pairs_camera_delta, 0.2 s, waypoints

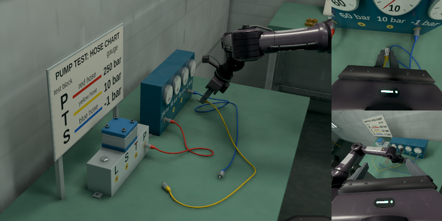R 428 -450 1707, -76 62 -18, -29 -8 95, 110. L 147 -44 1860, -49 67 55, 37 -41 83, 14. Base. Camera 887, 4 -89 -46

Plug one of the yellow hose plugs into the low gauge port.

R: position x=+0 y=+0 z=+0 rotation rx=+0.0 ry=+0.0 rz=-0.1 | L: position x=-12 y=+6 z=+16 rotation rx=+0.1 ry=-0.5 rz=-0.2 grip=-14
